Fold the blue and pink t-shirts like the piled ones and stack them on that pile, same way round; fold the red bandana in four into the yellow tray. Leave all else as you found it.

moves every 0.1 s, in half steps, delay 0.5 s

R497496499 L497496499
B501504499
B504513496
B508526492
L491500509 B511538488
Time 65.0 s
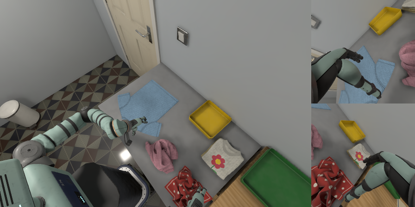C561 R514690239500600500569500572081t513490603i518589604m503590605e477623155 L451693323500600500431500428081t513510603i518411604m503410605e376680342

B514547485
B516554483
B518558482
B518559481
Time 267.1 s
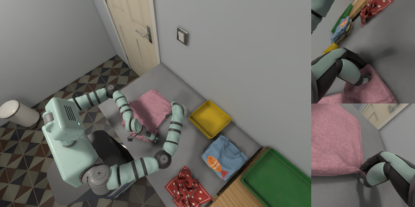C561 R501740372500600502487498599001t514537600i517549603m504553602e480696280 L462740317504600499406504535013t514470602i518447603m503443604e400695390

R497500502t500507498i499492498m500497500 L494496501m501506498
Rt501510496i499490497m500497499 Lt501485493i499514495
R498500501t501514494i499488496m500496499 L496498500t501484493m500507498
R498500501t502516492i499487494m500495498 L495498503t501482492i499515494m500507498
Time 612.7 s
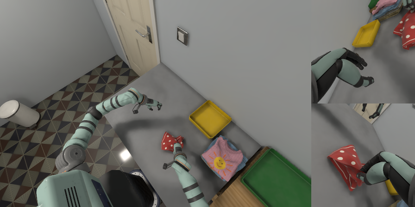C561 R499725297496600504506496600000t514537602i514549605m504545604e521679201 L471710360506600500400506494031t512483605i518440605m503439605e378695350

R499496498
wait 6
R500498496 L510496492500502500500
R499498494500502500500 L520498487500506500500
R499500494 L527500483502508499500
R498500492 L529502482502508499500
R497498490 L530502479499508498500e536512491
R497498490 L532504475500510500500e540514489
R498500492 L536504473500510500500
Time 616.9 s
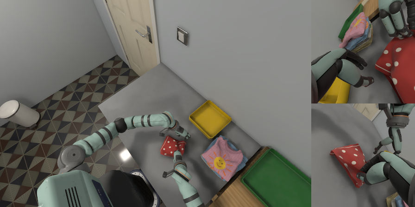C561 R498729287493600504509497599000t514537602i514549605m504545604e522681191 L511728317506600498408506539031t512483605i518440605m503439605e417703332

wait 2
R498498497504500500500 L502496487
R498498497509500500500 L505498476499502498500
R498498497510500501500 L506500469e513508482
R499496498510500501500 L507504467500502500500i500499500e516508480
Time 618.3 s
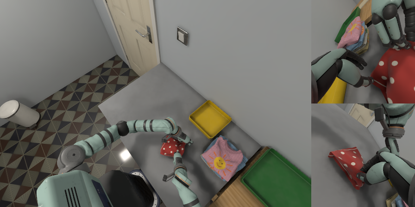C561 R498729287493598519509482598000t514538602i514549605m504545604e521686185 L514731308506600497410506542031t512483605i518439605m503439605e421705327

R497498499510500501500 L497522499
R497498499509500500500 L497516499
L497508499
R497498499
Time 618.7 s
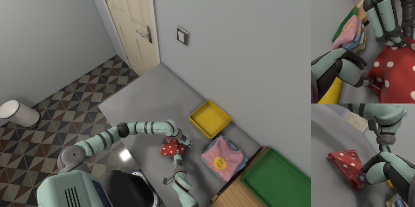C561 R498729287493596528509473596000t514538602i514549605m504545604e520690181 L514735307506600497410506543031t512483605i518439605m503439605e421707326

L498504501t501500500
R500498500
hold
hold
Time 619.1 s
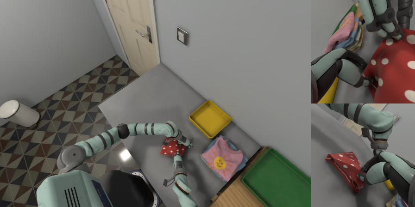C561 R498729287493593535509466594000t514538602i514549605m504545604e518693179 L514739306506600497410506543031t512483604i518439605m503439605e420709325

L497498499499496498500
L498494497499490498500
L497494495499490498500t501496500i500503500m500502500
L494496494500494500500t500498500i500502500
L493498492500496500500t500497500i500502500
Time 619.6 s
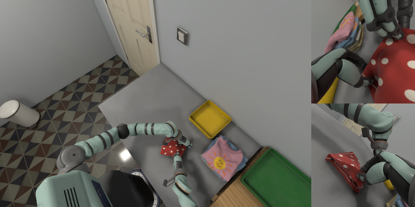C561 R498729287493593535509466594000t514538602i514549605m504545604e518693178 L514739307505600497410506543031t512482604i518439605m503439605e420709325

L493500492t501492498i500506499m500503499
L494500494t501500500i500501500m500501500
Lt501494499i500504499m500503499
Lt501490498i500507498m500504499
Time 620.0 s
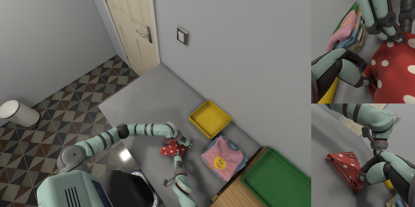C561 R498729287493593535509466594000t514538602i514549605m504545604e518693178 L514739306506600497407506537029t513481604i518440605m503440605e419710325

Lt501486496i500510497m500505498
Lt501484495i500511497m500506499
Lt501486495i499509497m500506499
Lt501491497i499507498m500505499
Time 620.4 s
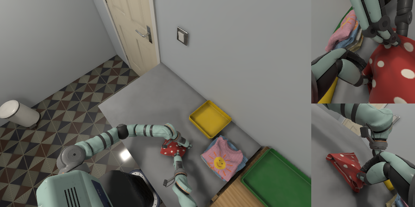C561 R498729287493593535509466594000t514538602i514549605m504545604e518693178 L513740305506600498407506536021t513477603i518443605m503442605e419711324

L497498499t501490496i499509497m500504499
Lm500503499
Lt501492497i500509498m500503500
Lt501491497
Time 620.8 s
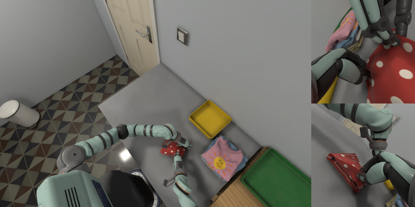C561 R498729287493593535509466594000t514538602i514549605m504545604e518693178 L513740305506600498407506536002t514464601i518452603m503448603e418711324

Lt501490496i500510497m500503500
L496496500t502487495i500512496m501504499
Lm501504499
Lt501487495
Lt501484493i498513494m500505498
L496498500t502480490i498516493m500506497
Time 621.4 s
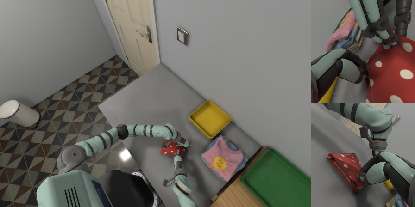C561 R498729287493593535509466594000t514538602i514549605m504545604e518693178 L513740305506600497407506536000t513464602i517452604m503453603e418711324

Lm500507497
Li500517492
L498498501t503479489
Li500518492
Li497517492
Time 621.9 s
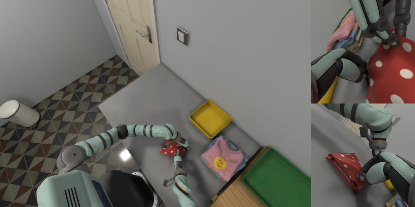C561 R498729287493593535509466594000t514538602i514549605m504545604e518693178 L513740305506600498407506536000t514464602i518452605m504454604e418711325

hold
Li499518492m500505498
Lt502479489
hold
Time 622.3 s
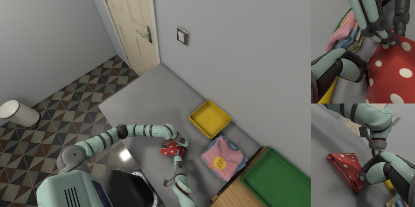C561 R498729287493593535509466594000t514538602i514549605m504545604e518693178 L513740305506600498407506536000t515464602i520453605m504456603e418711325

hold
L497494502t502479489
L497488502500498500500
L496484505m501505498
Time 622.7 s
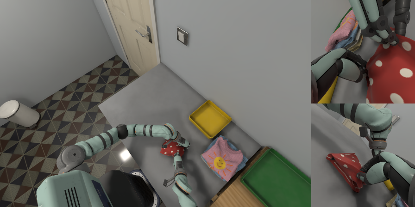C561 R498729287493593535509466594000t514538602i514549605m504545604e518693178 L513740305506600498407506536000t515464602i521453605m504457603e418711325

L495482507500498500500
L495480507502496499500
L495478507502496499500
L495478507500496500500
L495478507
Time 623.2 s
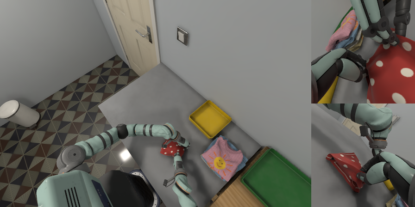C561 R498729287493593535509466594000t514538602i514549605m504545604e518693178 L513739305506600498407506536000t514463602i521453605m503457603e418710325

L494480506500496500500
L496482505
L496484505500498500500
L496486505500498500500
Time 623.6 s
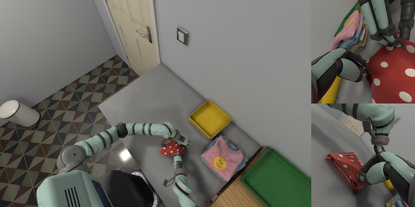C561 R498729287493593535509466594000t514538602i514549605m504545604e518693178 L512735307506600498406506534000t514463602i522453605m504457604e418709327

hold
hold
hold
R496490500 L495488498500498500500
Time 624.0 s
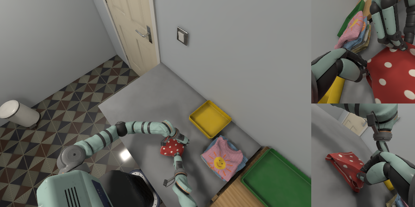C561 R498729287493593535509466594000t514538602i514549605m504545604e518693178 L512731308506600498405506531000t514463602i522453605m504457604e417707328

R495480498498500501500 L489480501
R493474499497500499500 L486476503500498500500
R493474499497500499500 L484474504500498500500
R491472500497500499500 L484472504500498500500
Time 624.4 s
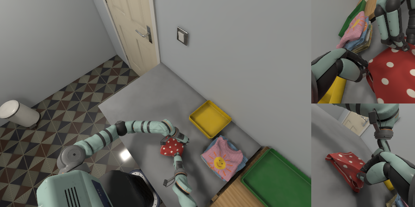C561 R498729287493593535509466594000t514538602i514549605m504545604e518693178 L511730309506600498405506530000t514463602i522453605m504457604e417707329

R488468500497500499500 L483470503500498500500
R488466500497500499500 L480468504500496500500
R488466500496500500500 L477466504500496500500
R484464500496500500500 L475464505498496501500
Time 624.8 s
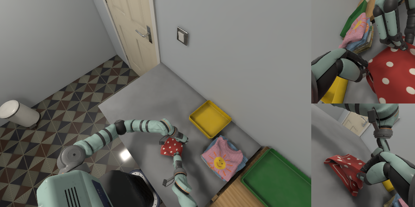C561 R497725287493594533509467594000t514538602i514549605m504545604e519690179 L509726310506600498404506528000t514463602i522453605m504457604e416706331

R484464500 L475464505499496503500e492490511
R484464500497500499500 L473466506501496502500
R482462501495500498500 L472466504500496500500
R480462502 L471464505500496500500
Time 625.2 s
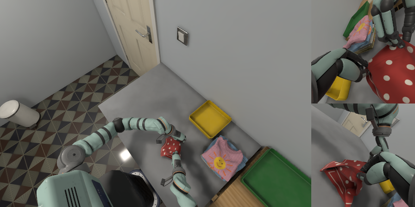C561 R495718287493595531509470595000t514538602i514549605m504545604e521686181 L505720311506600499404506526000t514463602i522453605m504457604e414704334

R479464503497500499500 L469466506
R478464501497500499500 L468466504500496500500
R476464502498500501500 L468466504
R474466503497500502500 L466466505498496501500
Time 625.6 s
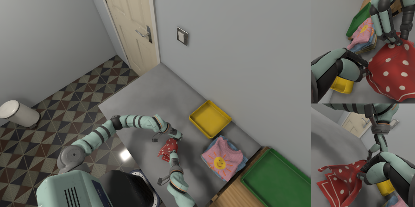C561 R492711287493596528509472596000t514538602i514549605m504545604e522681184 L500712312506600499403506523000t514463602i522453605m504457604e411701337

R473468501 L466468505
R473468501497500499500 L467468507500496500500
R472470504 L469470506
R472472504498500501500 L468472504500496500500
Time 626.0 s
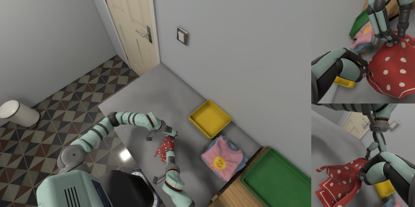C561 R488704287494596527509474596000t514538602i514549605m504545604e523677187 L494706313506600499402506520000t514463602i522453605m504457604e408698341

R471474502498500501500 L468474504
R473476501497500499500 L470476503501498502500
R474478503497500499500 L471478502499496503500e487490510
R476480502498500501500 L474482503
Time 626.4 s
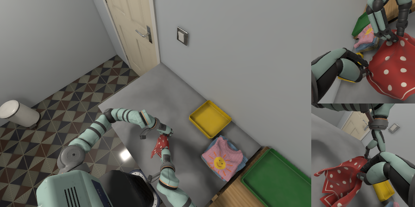C561 R482697288493597524509476597000t514538602i514549605m504546604e524670194 L486699315506600499402506517000t514463602i522453605m504457604e403693346

R478480501498500501500 L477484504500498500500
R479482500 L479484503
R482486501 L481486499500498500500
L488490500
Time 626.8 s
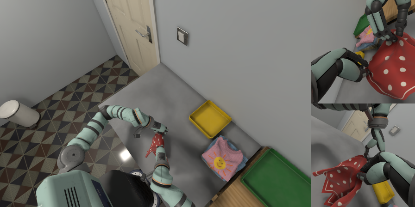C561 R477693289493597523509478597000t514538602i514549605m504546604e523667198 L480695316506600500401506515000t514463602i522453605m504457604e399690348

hold
hold
hold
R498496497
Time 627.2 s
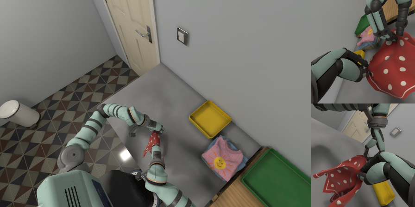C561 R472689290493597522510479597000t514538602i514549605m504546604e523663203 L475692316506600499401506513000t514463602i522453605m504457604e395688351

hold
hold
hold
hold
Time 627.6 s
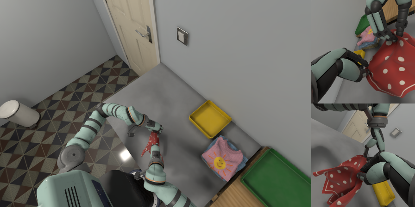C561 R472689290493597522510479597000t514538602i514549605m504546604e522663203 L475692317505600499401506513000t514463602i522453605m504457604e395687351

hold
hold
hold
hold
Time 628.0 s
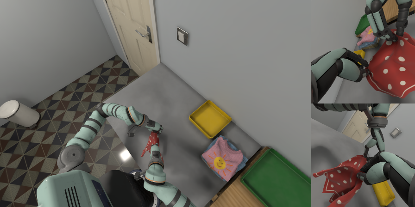C561 R472689290493597522510479597000t514538602i514549605m504546604e522663203 L475692317505600499401506513000t514463602i522453605m504457604e395687351

hold
hold
hold
hold
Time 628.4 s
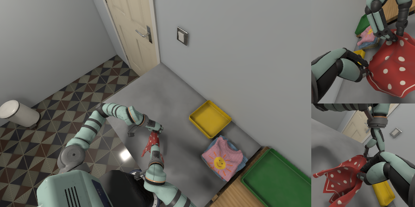C561 R472689290493597522510479597000t514538602i514549605m504546604e522663203 L475692317505600499401506513000t514463602i522453605m504457604e395687351

hold
R499498498 L499498498
R501508502 L501506502
R503518505 L503516505
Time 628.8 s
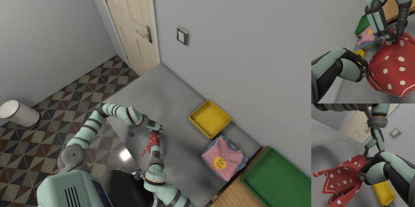C561 R472689290493597522510479597000t514538602i514549605m504546604e522663203 L475692317505600499401506513000t514463602i522453605m504457604e395687351

R504522507 L504522507
R505522509 L505524509
R508524510 L508522510
R508524510 L509522511
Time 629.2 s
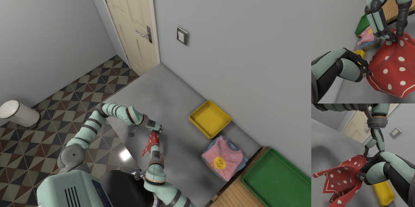C561 R472689290493597522510479597000t514538602i514549605m504546604e522663203 L475692317506600499401506513000t514463602i522453605m504457604e395687351

R510522510 L510522513
R512520514 L512522514
R516520516 L516520516e508524486
R520520519 L518520520
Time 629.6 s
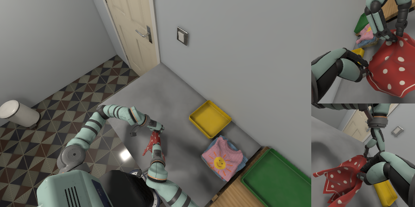C561 R474695293493597522510479597000t514538602i514549605m504546604e522668204 L477698319505600499401506513000t514463602i522453605m504457604e394692349

R521520521 L521520521502498499500
R519522522 L522520522
R522520522 L522518522500498500500
R524520523 L521518525
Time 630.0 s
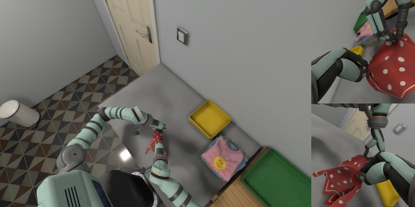C561 R477701296493597522510479597000t514538602i514549605m504546604e522673205 L480703323505600499401505513000t514463602i522453605m504457604e394697347

R523520524 L523520524
R523520524 L523520524
R523520524 L522518527502498499500
R521520525 L522518527
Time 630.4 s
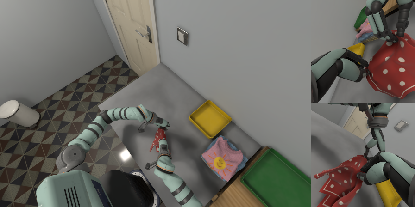C561 R482706302493597522510479597000t514538602i514549605m504546604e521676206 L485709328505600499401505512000t514463602i522453605m504457604e396700345

R522520527 L522520527
R522520527 L522520527
R522520527 L522518527500498500500e520510487
R521520525 L519518526
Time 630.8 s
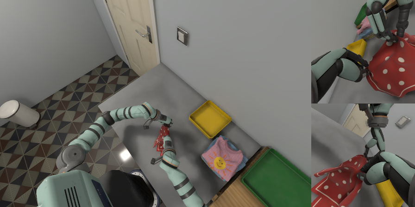C561 R487711307493597522510479597000t514538602i514549605m504546604e519680208 L490714334505600499401505511000t514463602i522453605m504457604e398701343

R519520526 L518520524
R519518526500500500500 L519520526502498499500
R516518525497500499500 L516520525
R515520524 L514520524
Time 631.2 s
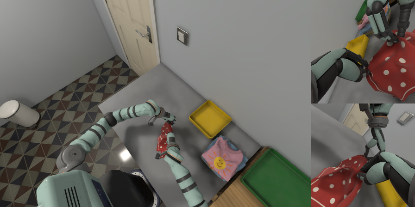C561 R491716313493597521509479597000t514538602i514549605m504546604e518682211 L495718339505600499401505511000t514463602i522453605m504457604e401702342

R514520524 L514520524501498497500
R512520525498500501500 L511518524
R511520524 L511518524500498500500
R508518523497502499500 L510518522
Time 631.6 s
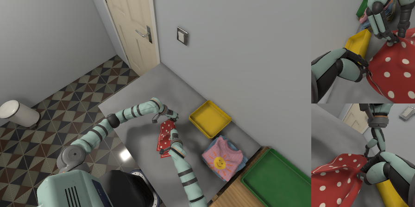C561 R496721319492598521509480598000t514538602i514549605m504546604e516684215 L499724345505600499401505510000t514463602i522453605m504457604e405703340

R507518521 L507518521
R507516521 L507516521502498499500
R506514519497500499500 L506516519
R503514519496500500500 L505516518
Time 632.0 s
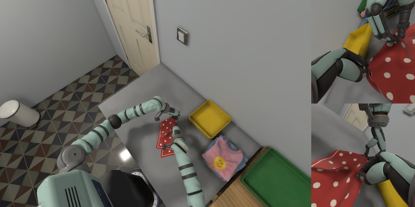C561 R499726325492598519509482598000t514538602i514549605m504546604e513685220 L502729351506600499401506509000t514463602i522453605m504457604e407703338

R503514519496500500500 L504514516500498500500
R504512516 L502512515
L499506507502498499500
R497498499
